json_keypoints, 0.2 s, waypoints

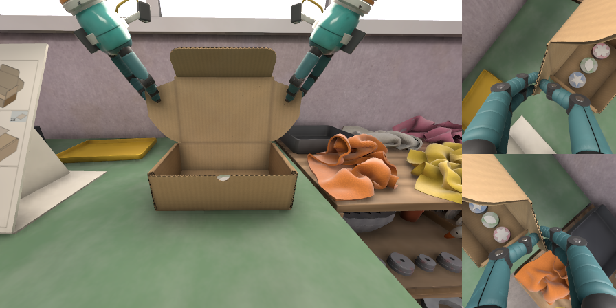R 586 -131 1033, 41 31 -86, 80 -58 17, 0, tips 0 -8 145, 12 6 147, -12 11 148. L 580 163 1033, 44 -31 -85, -77 -61 -18, 0, tips 0 8 144, 12 -6 146, -12 -9 147. Base. Head 0 22. Camera 200 0 1051, 93 0 -37, 0 -100 0
{"right": {"points": [535.8, -168.2, 1135.9, 577.6, -125.2, 1031.5, 593.5, -136.8, 1035.0], "thumb": [0.0, -7.7, 144.9], "index": [11.5, 6.1, 146.5], "middle": [-11.5, 10.8, 147.7]}, "left": {"points": [527.0, 199.1, 1134.4, 571.8, 156.4, 1031.1, 587.3, 168.6, 1034.7], "thumb": [0.0, 8.2, 144.4], "index": [11.5, -5.8, 145.9], "middle": [-11.5, -9.4, 147.3]}, "base": [0.0, 0.0, 0.000], "head": [-0.001, 0.380]}

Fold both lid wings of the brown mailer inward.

{"right": {"points": [512.6, -147.1, 1135.0, 564.6, -113.1, 1031.9, 576.5, -128.9, 1034.7], "thumb": [0.0, 7.3, 136.7], "index": [11.5, -5.4, 141.0], "middle": [-11.5, -6.9, 139.1]}, "left": {"points": [505.0, 177.8, 1134.0, 558.7, 144.3, 1031.5, 570.4, 160.7, 1034.3], "thumb": [0.0, -5.9, 137.0], "index": [11.5, 5.0, 141.1], "middle": [-11.5, 7.6, 139.6]}, "base": [0.0, 0.2, 0.000], "head": [0.002, 0.381]}
